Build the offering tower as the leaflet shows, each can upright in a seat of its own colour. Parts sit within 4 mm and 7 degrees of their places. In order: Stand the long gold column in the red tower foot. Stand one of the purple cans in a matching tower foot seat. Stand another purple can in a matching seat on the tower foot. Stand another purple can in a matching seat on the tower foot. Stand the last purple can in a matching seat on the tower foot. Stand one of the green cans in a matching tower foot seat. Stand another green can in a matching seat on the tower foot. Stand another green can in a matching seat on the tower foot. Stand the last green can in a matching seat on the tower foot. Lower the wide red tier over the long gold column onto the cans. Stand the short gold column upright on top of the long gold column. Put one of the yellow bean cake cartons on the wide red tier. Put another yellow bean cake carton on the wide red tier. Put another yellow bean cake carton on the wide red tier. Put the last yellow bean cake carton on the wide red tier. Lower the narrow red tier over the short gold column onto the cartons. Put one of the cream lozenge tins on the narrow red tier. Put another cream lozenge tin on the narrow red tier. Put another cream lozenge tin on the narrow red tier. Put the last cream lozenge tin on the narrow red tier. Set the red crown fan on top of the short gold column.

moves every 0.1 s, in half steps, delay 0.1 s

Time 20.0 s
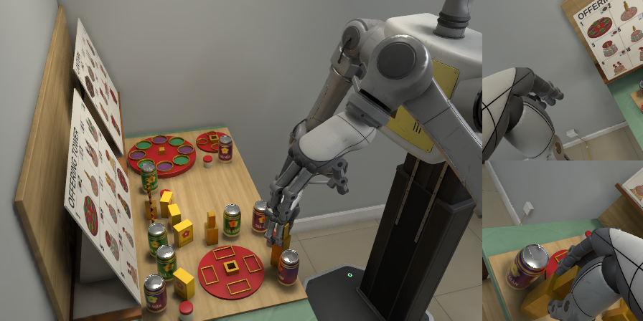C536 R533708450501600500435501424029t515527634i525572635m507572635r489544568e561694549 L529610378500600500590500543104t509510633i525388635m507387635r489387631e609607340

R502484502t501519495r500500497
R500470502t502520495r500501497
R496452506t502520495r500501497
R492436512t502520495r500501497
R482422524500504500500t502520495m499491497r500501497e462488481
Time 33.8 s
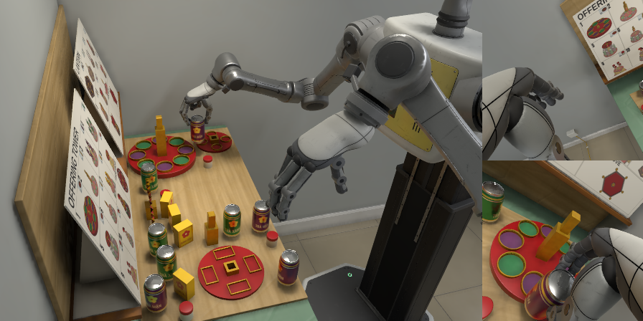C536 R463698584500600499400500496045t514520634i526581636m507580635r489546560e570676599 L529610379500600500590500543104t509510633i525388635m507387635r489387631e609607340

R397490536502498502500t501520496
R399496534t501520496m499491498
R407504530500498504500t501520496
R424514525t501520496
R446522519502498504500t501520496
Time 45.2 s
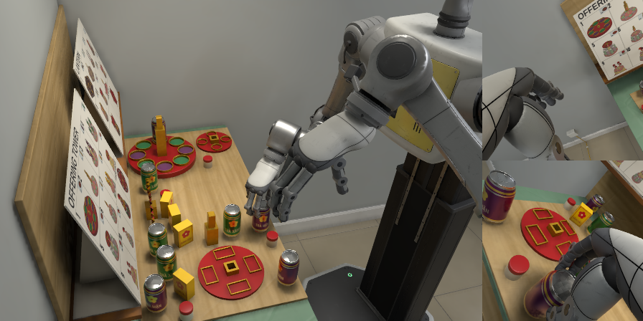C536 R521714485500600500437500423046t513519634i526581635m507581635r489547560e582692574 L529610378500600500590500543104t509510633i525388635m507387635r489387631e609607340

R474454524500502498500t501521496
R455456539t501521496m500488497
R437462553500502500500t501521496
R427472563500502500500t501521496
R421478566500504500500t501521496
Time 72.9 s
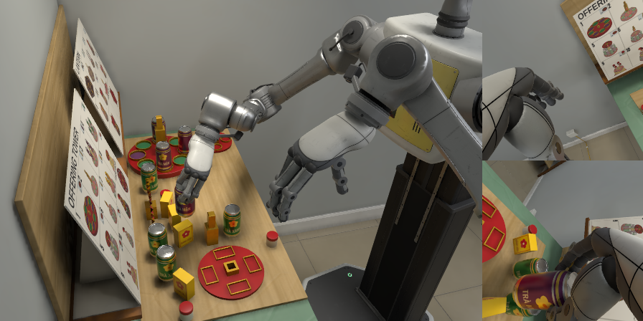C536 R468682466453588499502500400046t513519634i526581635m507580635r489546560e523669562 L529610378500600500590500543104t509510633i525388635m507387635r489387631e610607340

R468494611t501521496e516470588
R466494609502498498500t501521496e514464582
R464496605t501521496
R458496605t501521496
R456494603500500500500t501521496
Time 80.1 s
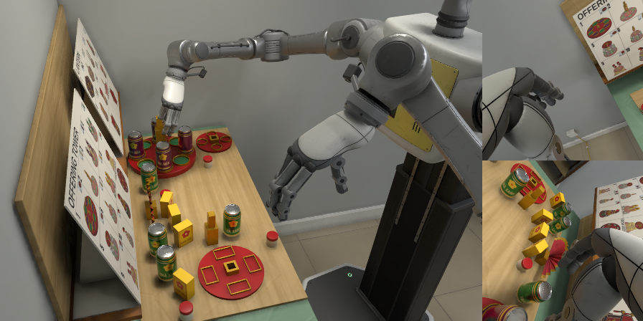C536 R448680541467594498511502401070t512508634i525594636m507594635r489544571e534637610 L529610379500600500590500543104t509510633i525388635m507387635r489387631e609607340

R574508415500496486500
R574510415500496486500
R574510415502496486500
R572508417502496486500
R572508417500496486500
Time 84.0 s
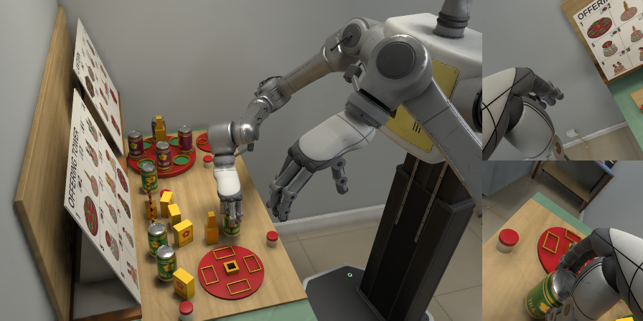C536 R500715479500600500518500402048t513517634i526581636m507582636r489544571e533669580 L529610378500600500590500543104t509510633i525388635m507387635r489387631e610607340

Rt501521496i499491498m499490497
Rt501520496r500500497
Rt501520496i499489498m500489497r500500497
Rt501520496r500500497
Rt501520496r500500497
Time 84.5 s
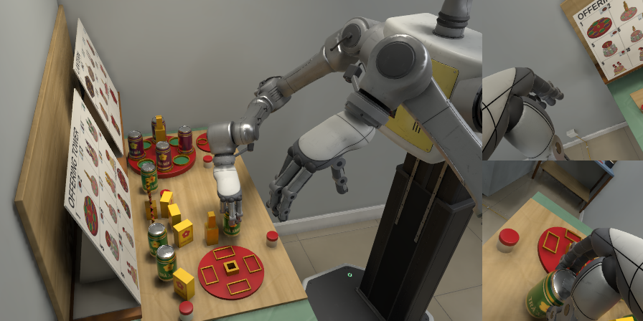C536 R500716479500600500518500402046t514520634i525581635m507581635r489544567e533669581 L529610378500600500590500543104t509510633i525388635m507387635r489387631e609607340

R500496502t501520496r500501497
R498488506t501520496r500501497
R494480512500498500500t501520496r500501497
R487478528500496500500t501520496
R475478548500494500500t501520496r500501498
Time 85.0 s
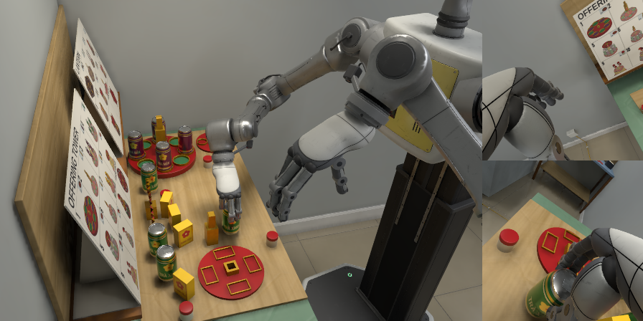C536 R499713481500600500519500402046t513519634i526581635m507581635r489545562e532667582 L529610378500600500590500543104t509510633i525388635m507387635r489387631e610607340

R461478571500492500500t501520496e493464540
R452476585500492500500t501520496m500490498r500501499
R448478593500490500500t501520496
R446476597500490500500t501520496r500501500
R446476597500490500500t501520496
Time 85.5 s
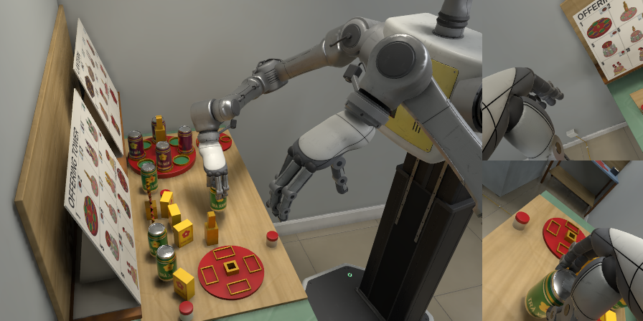C536 R487708501500600500527500404046t513519634i526581635m507581635r489546560e531657593 L529610379500600500590500543104t509510633i525388635m507387635r489387631e610607340

R444476597500488500500t500520496
R446478597502488500500t500520496
R446478597502490500500t500520496
R446478597502490500500t500520496
R444478597500488500500t500520496
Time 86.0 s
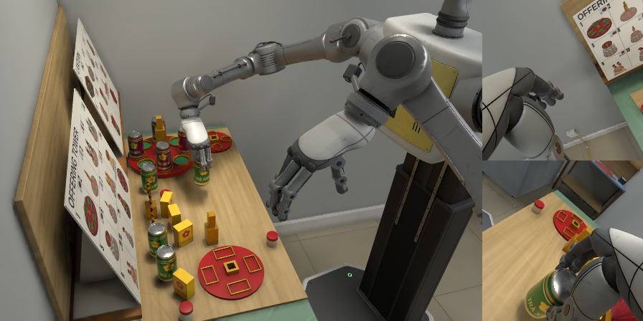C536 R472703527500600499536500407046t513519634i526581635m507581635r489547560e529645602 L529610379500600500590500543104t509510633i525388635m507387635r489387631e610607340

R444482597502488500500t500520496
R446484597502490500500t500520496
R448490593502490500500t500520496
R452496587502490500500t500520496
R461508571504492500500t500520496
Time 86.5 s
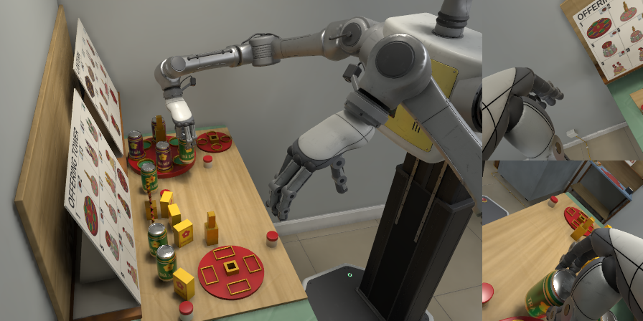C536 R459699550500600498545499410046t513519634i526581635m507581635r489547560e525638602 L529610379500600500590500543104t509510633i525388635m507387635r489387631e610607340

R471516553504494500500t500520496
R485524530t500520496
R494526512t500520496
R502516502t500520496
R504504498502498502500t500520496
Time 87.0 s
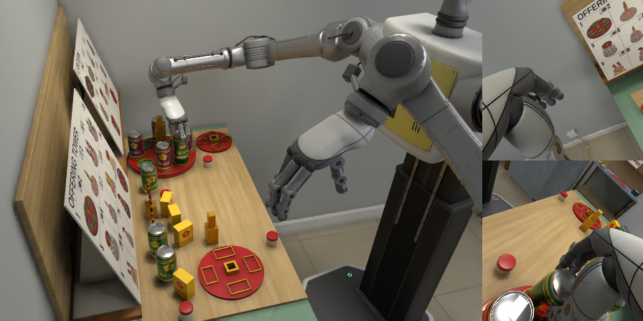C536 R452705563500600499548499413046t513519634i526581635m507581635r489547560e520638596 L529610379500600500590500543104t509510633i525388635m507387635r489387631e610607340

Rt500520496
Rt500520496
Rt500520496
Rt500520496
R504494498t500520496
R504494496t500520496m500490497
Rt500520496
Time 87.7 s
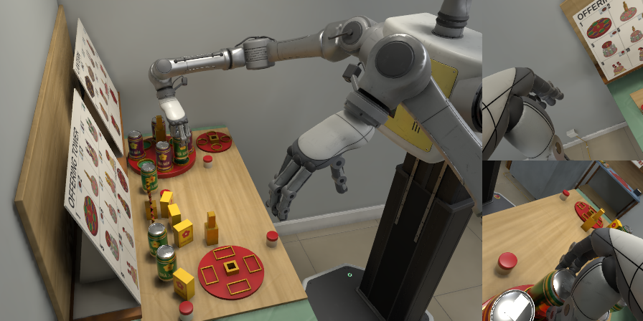C536 R452706562500600500549500413046t513519634i526581635m507581635r489547560e520638596 L529610379500600500590500543104t509510633i525388635m507387635r489387631e610607340

Rt500520496
Rt500520496
Rt500520496
R504498500t500520496
R504502500t500520496
R504506498500502502500t500520496
R504508498t500520496
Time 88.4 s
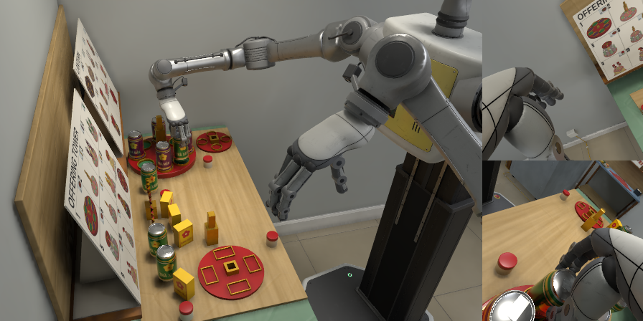C536 R452706562500600500549500413046t513519634i526581635m507581635r489547560e520639596 L529610379500600500590500543104t509510633i525388635m507387635r489387631e610607340

R504508500t499520496
R504508500t499520496
R502504500t499520496
R502502500t499520496
R504500498t500510499i499495500m500495499
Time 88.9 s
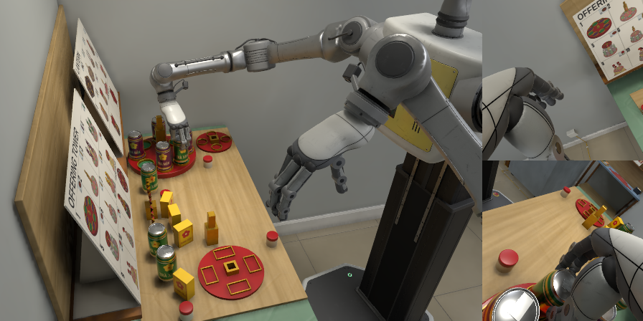C536 R452709562499600500548500413046t513519634i526581635m507581635r489547560e521640596 L529610379500600500590500543104t509510633i525388635m507387635r489387631e610607340

R504500498t500501500i500500501m500499500
Rt500499500i500501500m500501500
hold
Rt500499500i500501499m500501500
Ri500501500m500501500
Rt499496500i500505500m500506500
Rt499493500i500508500m500509500r500498505
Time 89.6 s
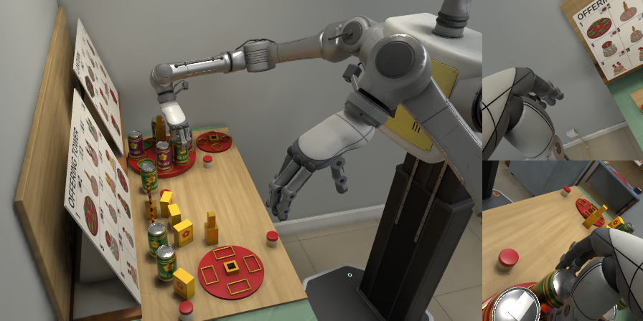C536 R452710562499600500549500413051t513516634i526583635m507583636r489547560e521640595 L529610379500600500590500543104t509510633i525388635m507387635r489387631e610607340

Rt499491500i500510500m500510500
Rt499494500r500499506
Rr500499506
Rr500499505
R504490500r500499504
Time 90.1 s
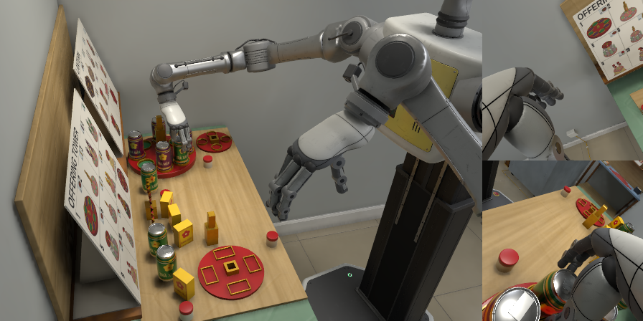C536 R452710562499600500549500413070t512508634i526594635m507594636r489545567e521640595 L529610379500600500590500543104t509510633i525388635m507387635r489387631e610607340

R504476498
R504456496
R504438492500502500500
R506428476500506502500
R509420454500512504500
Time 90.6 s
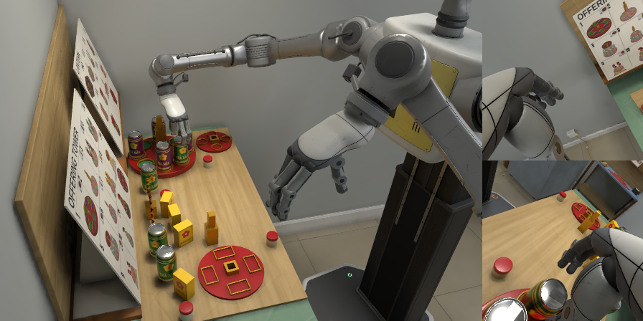C536 R452702561499600500548501412071t512507634i526594635m507594636r489544571e521637598 L529610379500600500590500543104t509510633i525388635m507387635r489387631e610607340

R513428428498516506500
R516444408496522506500e506490512
R516466394494526506500
R518482388494528508500
R518498386494528508500
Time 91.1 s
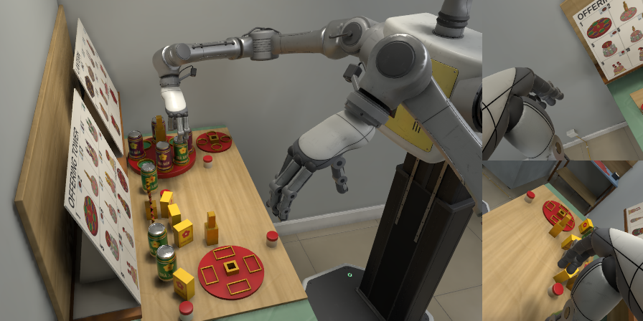C536 R455686539493600500531502405071t512507634i526594635m507594636r489544571e524633603 L529610379500600500590500543104t509510633i525388635m507387635r489387631e609607340

R518508386494528508500
R518516386494528510500
R518518384492528510500
R520520384492526510500
R518520386492526510500
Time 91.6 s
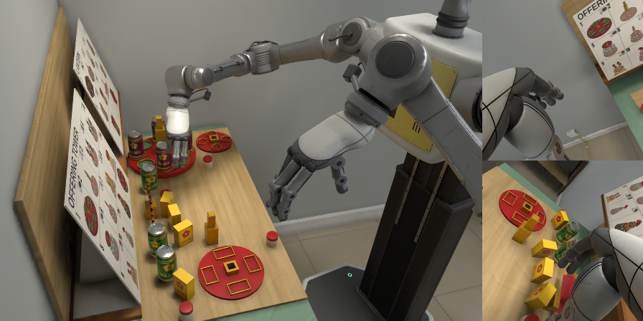C536 R458689509486599499506500400071t512507634i526594635m507594636r489544571e524643597 L529610379500600500590500543104t509510633i525388635m507387635r489387631e609607340

R518520386492528510500
R518520384492528510500
R520520384492526510500
R518520384490526510500e514580402
R516520386490528510500e520580392
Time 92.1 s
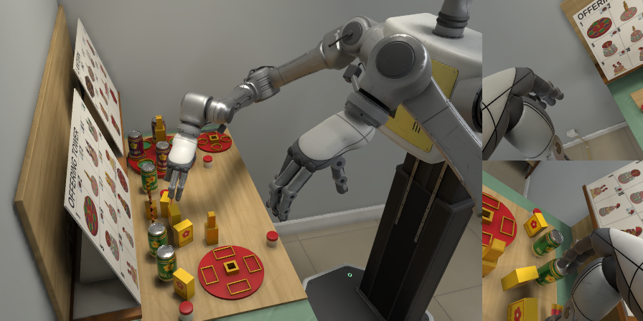C536 R462694480479598497482493402071t512507634i526594635m507594636r489544571e523659580 L529610378500600500590500543104t509510633i525388635m507387635r489387631e609607340

R514522386492528510500e524572386
R512522386492526510500e526560381
R508522386490526510500
R500522394492524510500
R492520408494518508500
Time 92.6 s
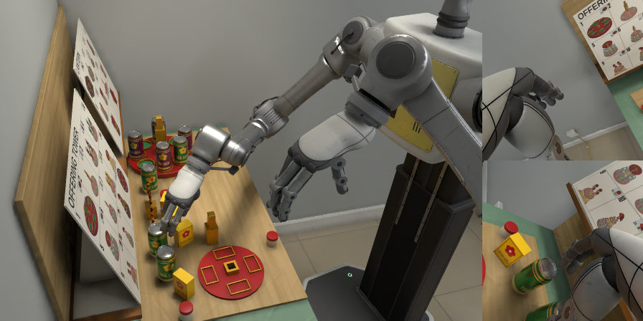C536 R463700450471596495459483410071t512507634i526594635m507594636r489544571e529676551 L529610378500600500590500543104t509510633i525388635m507387635r489387631e609607340

R485516432494512506500
R477510460496508504500
R480506484
R488502496
hold
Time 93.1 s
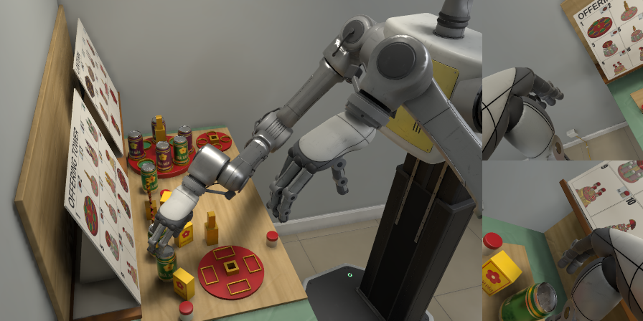C536 R459703437468595496452480414071t512508634i526594635m507594636r489544571e531678535 L529610378500600500590500543104t509510633i525388635m507387635r489387631e610607340

hold
hold
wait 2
R500500506
hold
hold
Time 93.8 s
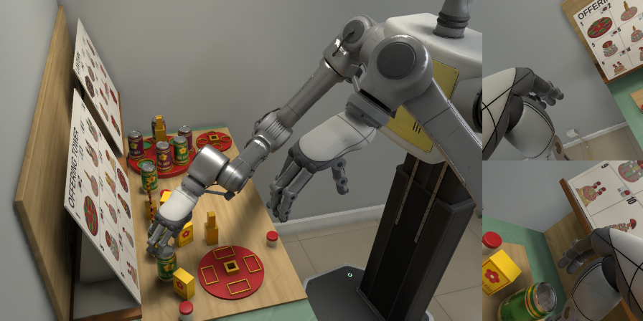C536 R458704437468595495452480414071t512508634i526594635m507594636r489544571e531678534 L529610378500600500590500543104t509510633i525388635m507387635r489387631e610607340

hold
R500508502
R498520502
R498536502
R500544502t500501500i500498500m500498500
R500542502t501505500i500495500m500495500
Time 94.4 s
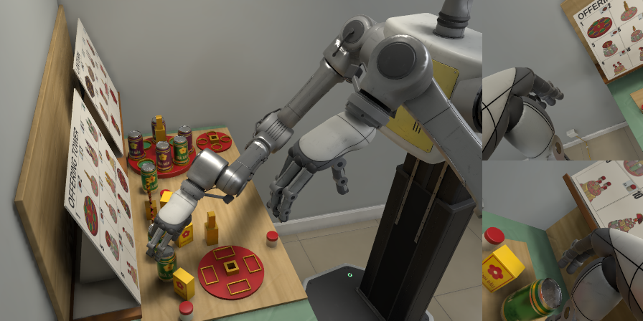C536 R458708437468595495452480414071t512508634i526594635m507594636r489544571e532679534 L529610378500600500590500543104t509510633i525388635m507387635r489387631e610607340

R500536502498500502500
R502530502t501504500i500495500m500495500
R502524504t501504500i500495500m500495500
R502510502t501504500i500495500m500495500
Rt501504500i500495500m500495500
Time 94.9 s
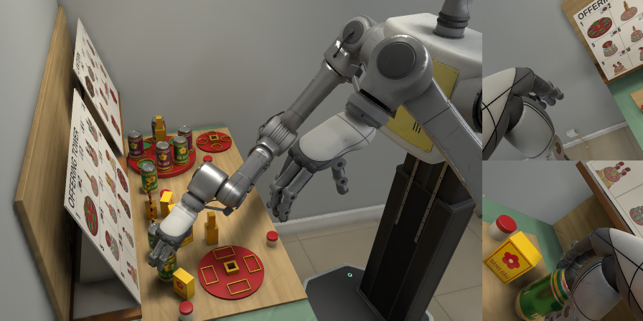C536 R458717437467594495452479415059t512513634i526587635m507588636r489544571e535681534 L529610378500600500590500543104t509510633i525388635m507387635r489387631e610607340

Rt501504500i500495500m500494500
Rt501504500i500495500m500494500
Rt500499500i500495500m500500499
Rt500504500i500498500m500498499
Rt501512498i499496499m499494498r500500498
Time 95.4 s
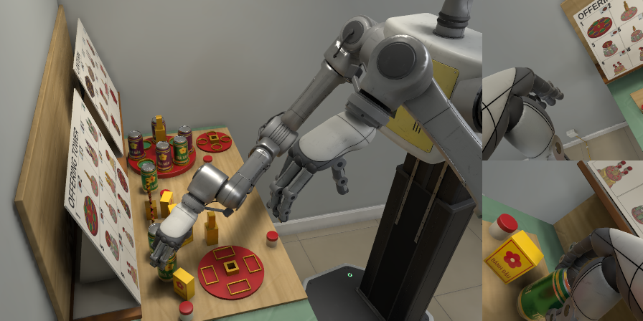C536 R458718437467594495453479415050t513516634i526581636m507582636r489544571e535681533 L529610378500600500590500543104t509510633i525388635m507387635r489387631e610607340

Rt502521497i499493499m499490498r500500497
Rt501521496i499491498m499490497r500500497
Rt501521496i499489498m500488497r500500497
Rt501521496r500500497
Rt501521496r500500497
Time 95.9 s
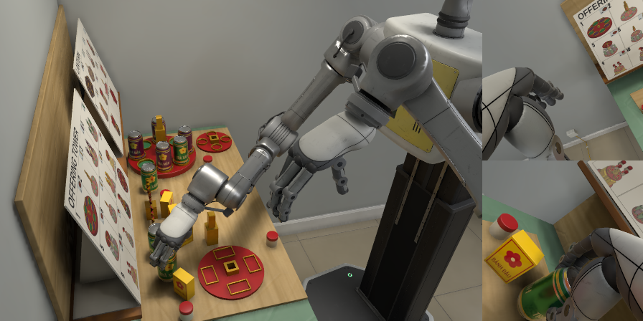C536 R458718437467594495453479415047t513518634i526580635m507582635r489544567e535681533 L529610378500600500590500543104t509510633i525388635m507387635r489387631e610607340

R502496502t501521496r500501497
R508486504t501521496r500501497
R514474508t501521496r500501497
R522456516500502500500t501521496r500501497
R528440525t501521496
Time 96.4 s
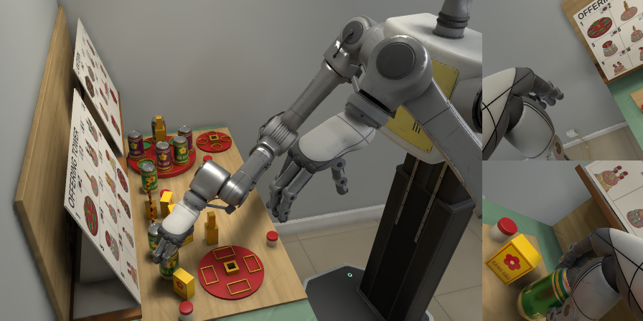C536 R460715438467594495452479415047t513518634i526580635m507581635r489545562e535682535 L529610378500600500590500543104t509510633i525388635m507387635r489387631e610607340

R531428543500502500500t501521496r500501498
R527422561500504500500t501521496r500501499
R520424580500506498500t501521496
R512430592500506498500t501521496
R502440602502506498500t501521496m500490498
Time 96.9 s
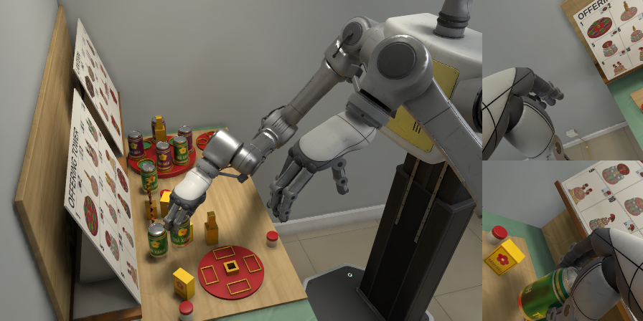C536 R466696452467594495449478416047t513518634i526580635m507581635r489546560e536682546 L529610378500600500590500543104t509510633i525388635m507387635r489387631e610607340

R496448606502506498500t501522496
R490454608502508498500t501521496
R486458608500508500500t501521496
R484462610500508500500t501521496
R484466610500508500500t501521496
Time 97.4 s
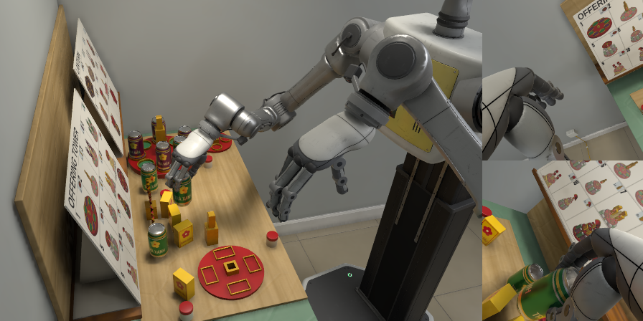C536 R464684480467594498445479420047t513518634i526580635m507581635r489546560e537678566 L529610378500600500590500543104t509510633i525388635m507387635r489387631e610607340

R482466610502508498500t501521496
R482466610502508498500t501521496
R482466610502508500500t500521496
R482468608500508500500t500521496
R482466608500508500500t500521496
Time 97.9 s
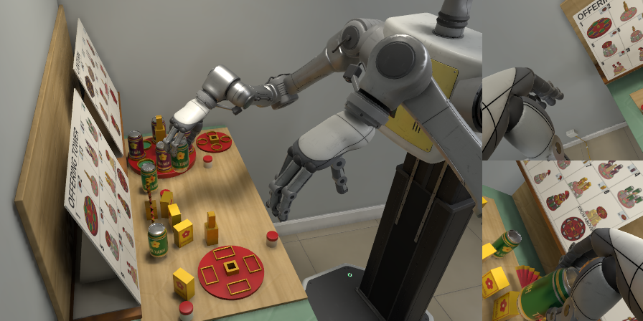C536 R460677506468595500439479423047t513518634i526580635m507581635r489546560e541670588 L529610378500600500590500543104t509510633i525388635m507387635r489387631e610607340

R484466608500508500500t500521496
R484468608502508500500t500521496
R484468608502510500500t500521496
R482466608502510500500t500521496
R482466608500508500500t500521496
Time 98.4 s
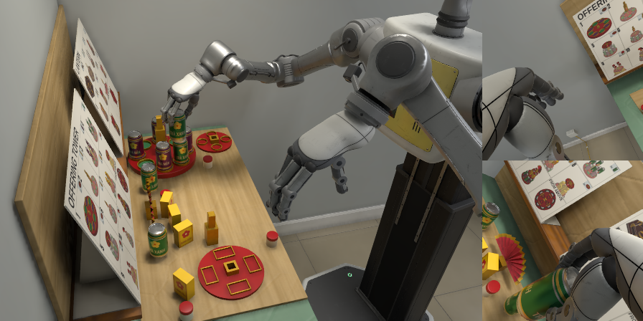C536 R455668537468595503433479428047t513518634i526580635m507581635r489546560e548658606 L529610379500600500590500543104t509510633i525388635m507387635r489387631e610607340

R484468608500508500500t500521496e527464541
R484472608502508500500t500521496
R484480608502508500500t500521496
R484490610502508502500t500521496
R484508606502508502500t500521496
